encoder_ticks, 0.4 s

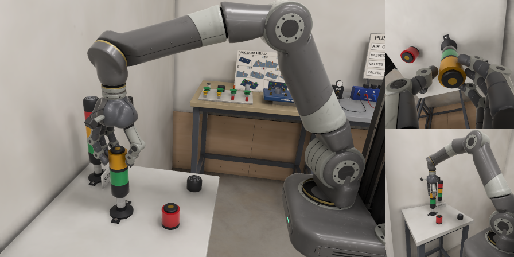R joints -13 24 -6 84 -27 86 2, 636 72 193, 2 -7 -100, 95 -31 4, 55, tips 0 -36 175, 30 24 176, 0 42 179, -30 24 176. Torso joints 673. Base. Camera 338 769 591, 13 -91 -39, -99 -16 4
1897,2318,1985,2999,1738,3026,2073,55,0,-36,175,30,24,176,0,42,179,-30,24,176,673,0,0,2048

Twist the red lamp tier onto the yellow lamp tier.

1897,2316,1984,2993,1735,3035,2070,73,0,-50,175,30,48,177,0,47,178,-30,48,178,673,0,0,2048
